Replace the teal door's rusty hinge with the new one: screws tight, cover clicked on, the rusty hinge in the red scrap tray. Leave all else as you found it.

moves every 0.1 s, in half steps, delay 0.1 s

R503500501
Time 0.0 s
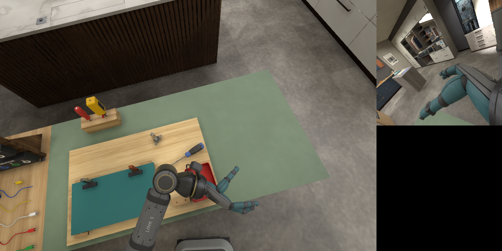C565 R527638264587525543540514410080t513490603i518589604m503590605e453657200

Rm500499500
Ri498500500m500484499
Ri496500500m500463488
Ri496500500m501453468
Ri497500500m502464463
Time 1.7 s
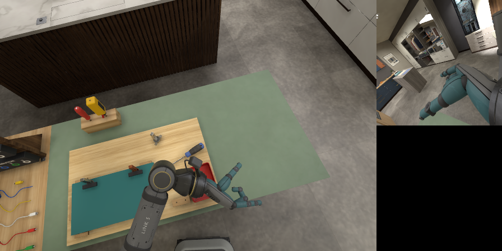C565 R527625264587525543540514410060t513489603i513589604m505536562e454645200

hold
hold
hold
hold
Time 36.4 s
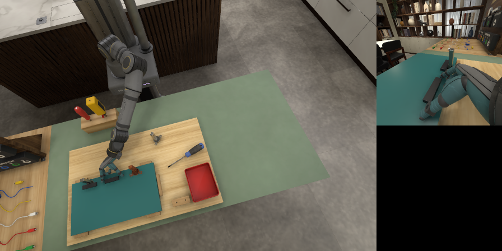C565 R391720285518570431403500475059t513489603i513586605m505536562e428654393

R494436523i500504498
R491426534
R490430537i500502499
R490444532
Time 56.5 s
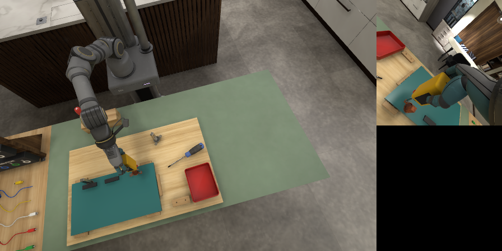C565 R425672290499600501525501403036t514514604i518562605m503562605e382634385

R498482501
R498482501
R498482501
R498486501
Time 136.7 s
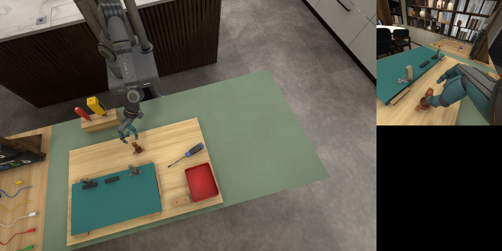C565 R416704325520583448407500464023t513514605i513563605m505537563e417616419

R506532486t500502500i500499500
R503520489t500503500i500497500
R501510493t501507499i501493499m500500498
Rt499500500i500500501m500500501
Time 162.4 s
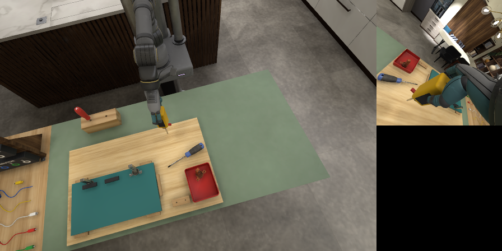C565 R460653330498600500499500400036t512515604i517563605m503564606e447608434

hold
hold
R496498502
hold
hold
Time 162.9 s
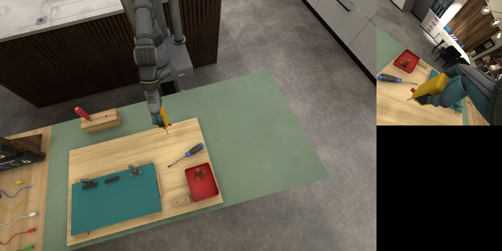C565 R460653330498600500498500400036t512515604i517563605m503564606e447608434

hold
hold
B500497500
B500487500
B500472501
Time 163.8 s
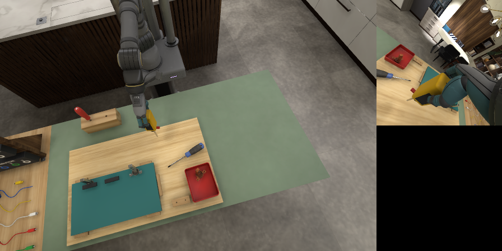C565 R443653325498600500499500400036t513515604i517563605m503564606e426608428

B501436501
B501440501
B501448501
B501458501
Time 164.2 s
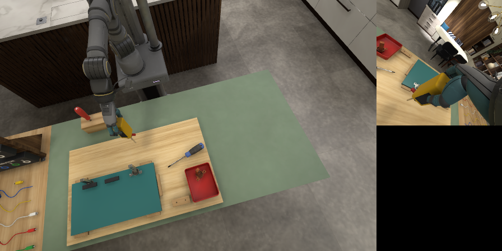C565 R418653319498600500499500400036t513515605i517563605m503563606e402608422

B500472501
B500487501
hold
hold
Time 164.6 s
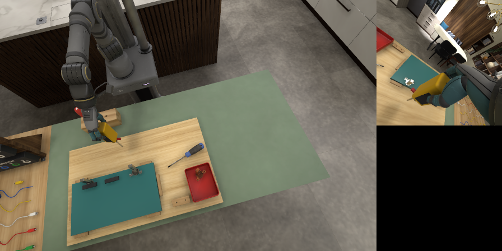C565 R408653316499600500499500400036t513515605i517563605m503563606e395608420

hold
hold
R507482483
R522470459
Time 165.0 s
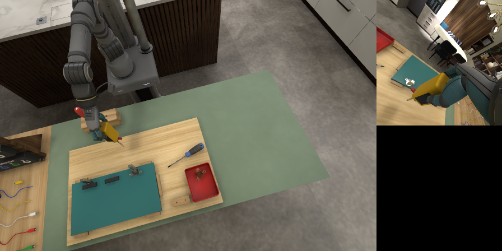C565 R409653316498600500499500400036t513515605i517563605m503563606e396608419

R541464424
R559478397
R565518387t502533489i501479494m500488496
R561558393
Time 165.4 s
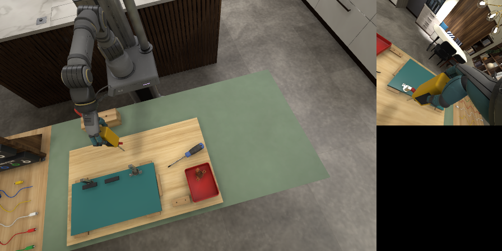C565 R417649303498600501499501400036t513515605i517563605m503563605e402617405

R548588414
R534598439
R520586465
R510564484
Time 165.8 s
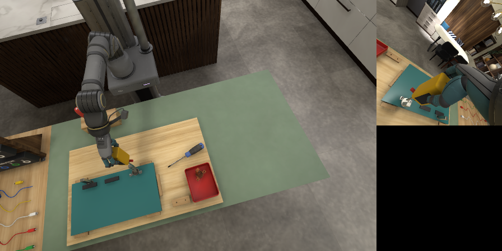C565 R423662292498600501499501400036t513515604i519563605m503564606e406628393

R503542494
R499528498
R498514501500500500500
hold
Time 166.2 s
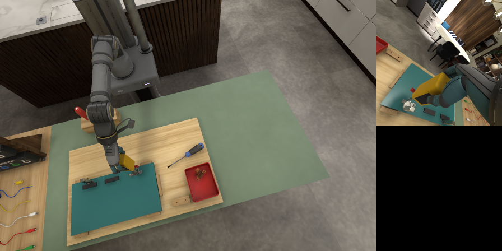C565 R424669291498600500499500400036t513515604i519563605m503564606e407628393

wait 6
R500496500
hold
hold
hold
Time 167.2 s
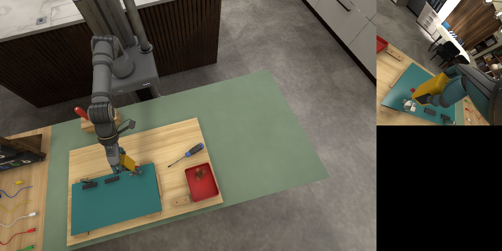C565 R424670291498600501499501400036t513515604i519563605m503564606e407628393

R501502502
R502506504
R504508503
R501508502
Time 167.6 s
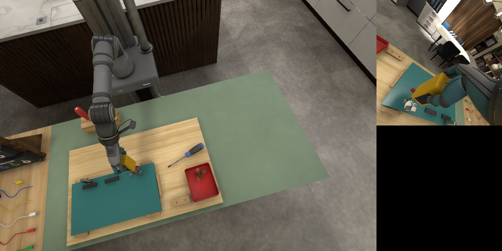C565 R425671291498600501499501400036t513515604i519563605m503564606e407628394

R500506500
R498506501
R498506501t504533489i498479494
R498506501
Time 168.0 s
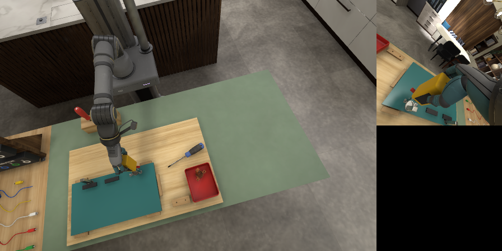C565 R425672291498600500499500400036t513515605i518563605m503563605e407628394

R498508501
R498510501
R498512501
hold
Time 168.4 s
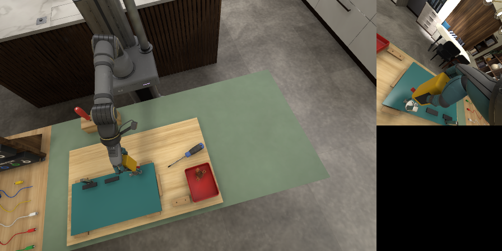C565 R425673291498600500499500400036t514515605i517563605m503563605e407628394

R499514498
R499514498
hold
R499514498
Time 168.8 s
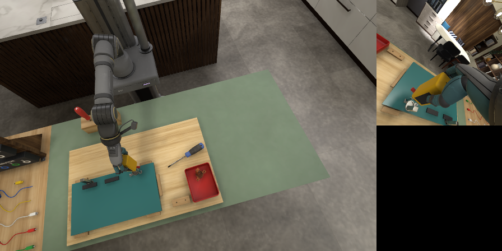C565 R425673291498600500499500400036t514515605i517563605m503563605e407628394

R499516498
hold
hold
R497516499
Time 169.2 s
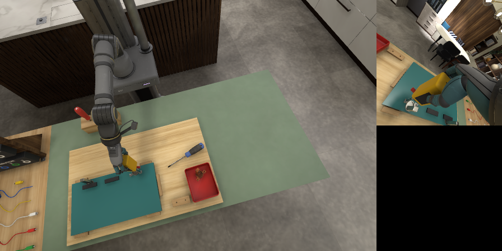C565 R425673291498600500499500400036t514515605i517563605m503563605e407628394

hold
hold
Rt502533489
R499516498
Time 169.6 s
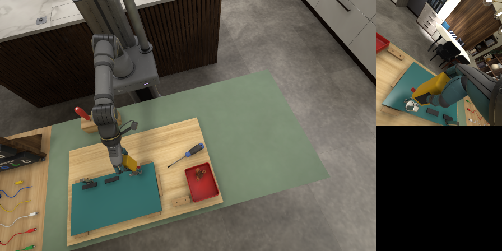C565 R425674291498600500499500400036t514515605i517563605m503563605e407628394

hold
hold
hold
R499516498
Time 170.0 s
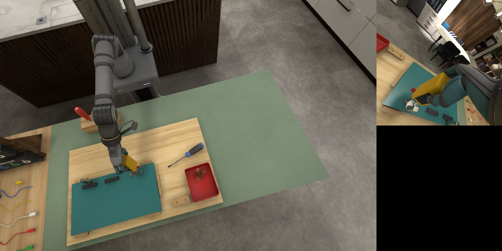C565 R425674291498600500499500400036t513515605i517563605m503563605e408628394

hold
hold
R497516499
hold
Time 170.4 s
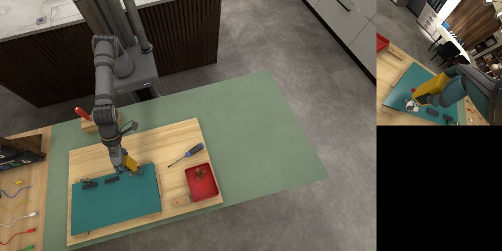C565 R425674291498600500499500400036t513515604i517563605m503563605e408628394

R497516499
hold
R499516498
hold
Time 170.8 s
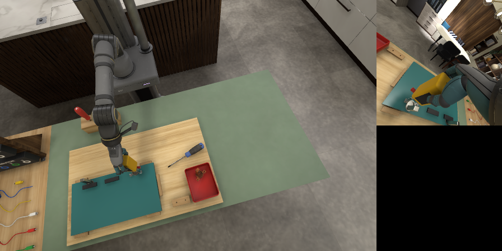C565 R425674291498600500499500400036t513515604i517563605m503563605e408628394

hold
hold
hold
hold
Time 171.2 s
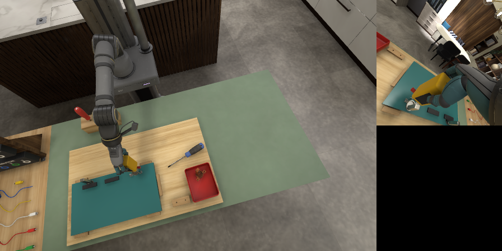C565 R425675291498600500499500400036t512515604i518563605m503564605e408628394

hold
hold
R497512499
R497512499
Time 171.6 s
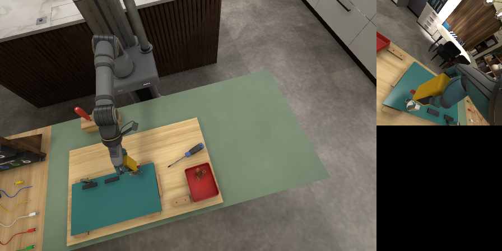C565 R425675291498600500500500400035t505515604i518562605m504565605e408628394

Rt514532490m500485496
Rt519533490i498482495m499484495
Rt523533489i498484495
Rt525534489
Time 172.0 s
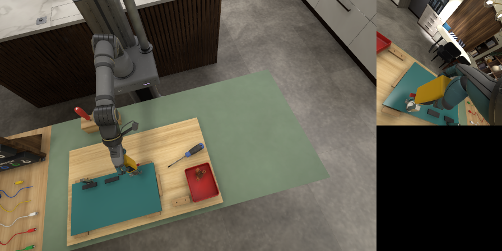C565 R426675291499600499501499400034t498516603i519559605m506566605e407628394

hold
Rt527535488
hold
hold
R496504500
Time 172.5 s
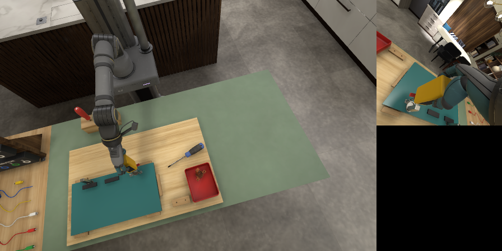C565 R425675291499600499502499400035t500515603i519559605m506565605e407628394

R496498500503504501500
R496496500503496501500
R496492502503486501500
R498490501500474500500
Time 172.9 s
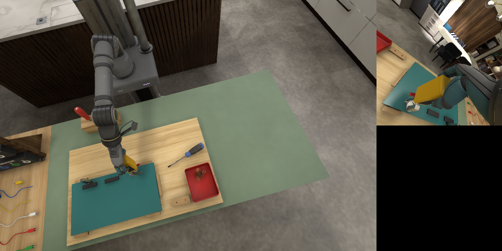C565 R425675291498600500506500400035t502515603i519560605m506565605e406628394

R498488501500468500500t525535487i497482495m497484495
R498488501500466500500
R499488503500466500500
R498488501500468500500m499486496
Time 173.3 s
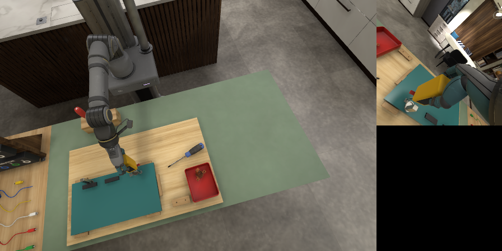C565 R425675291498600500523501403036t509514604i517561605m503564605e402627393

R498488501500470500500
R499488503500472500500
R501488502500476500500t515535487m500488496
R499490503499478498500
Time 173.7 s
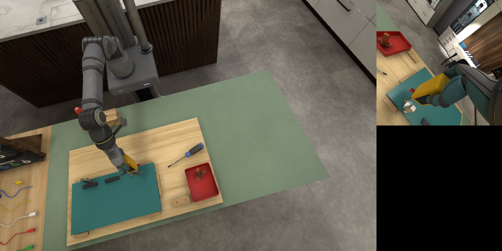C565 R425674291498600500540501409036t515514605i516562605m502563605e399628391

R500490504499480498500
R500490504499480498500
R500490504500482500500t508534488m501490497
R499490503500484500500
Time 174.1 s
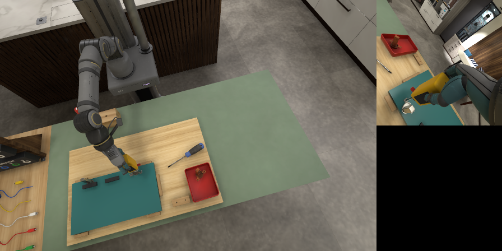C565 R425674291498600500552501414035t520514605i516562605m502562605e396629389

R499490503500488500500t505534488
R499490503500492500500
Rt502533488
Rt500533489
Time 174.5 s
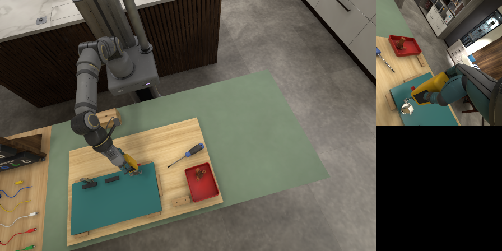C565 R425674291498600500558501419034t522515605i515563605m502561605e395630388

hold
Rt499533489
hold
Rt498533489
R497492504500500500500
R497490504500496500500t497533489i502478494
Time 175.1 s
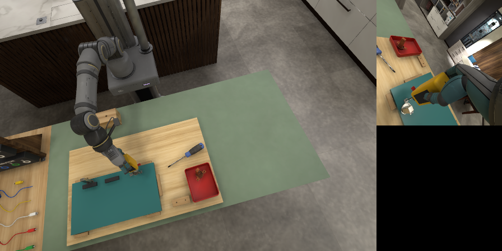C565 R425674291498600500558501419034t520515605i515563605m502561605e395630388

R497496504500490500500
R498498501500486500500t496532488i502478493
R498500501500482500500
R499498503500482500500t496533489m501490496
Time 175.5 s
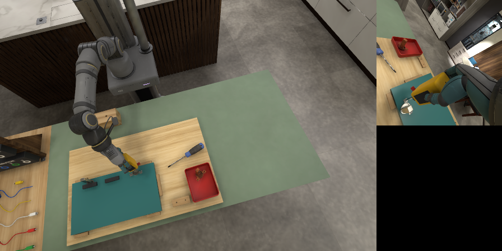C565 R425673291498600499562500422035t518515605i516563605m502562605e395631387

R499498503500482500500
R498498501
hold
hold
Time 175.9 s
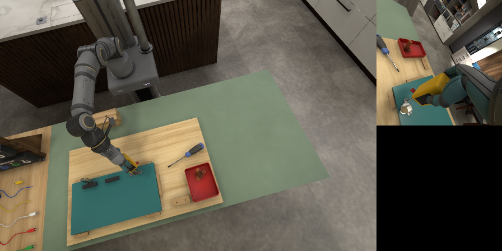C565 R425673291498600499569501427036t513514605i517562605m503563605e394633386

hold
hold
R496486500500508500500
R492476497500518500500
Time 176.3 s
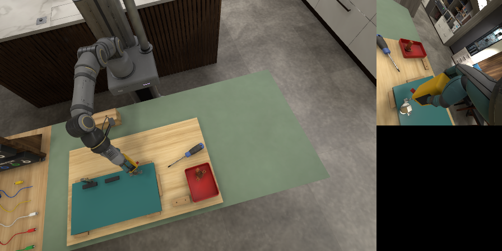C565 R425673291498600499569501428036t512514605i517562605m503563605e394633386

R485472497500536500500
R477474494500550500500
R471480493500562500500
R469482492500566500500
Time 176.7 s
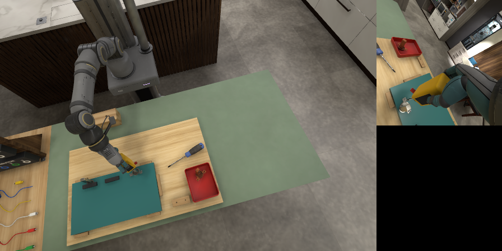C565 R423670291498600500554501416036t512514605i517562605m503563605e396629389

R466488491500568500500
R463492490498568501500
R462496488498564501500
R466496491498556501500
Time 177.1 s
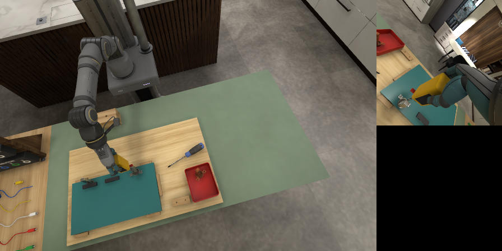C565 R418669289498600501521501402036t512514605i517562605m503563605e400627391

R473500492500540500500
R482502496
R490504498500510500500
hold
